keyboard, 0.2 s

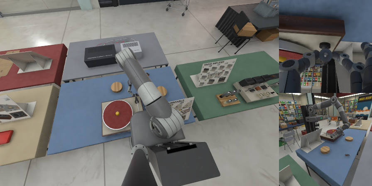R -44 893 442, 17 70 -69, 97 0 23, 27, tips 0 -26 175, 30 97 176, 0 24 177, -30 99 175. Base. Head -10 63. Camera 1027, 0 89 45, 100 0 0

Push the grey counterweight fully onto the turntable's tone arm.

> d2 r1 s9 x14
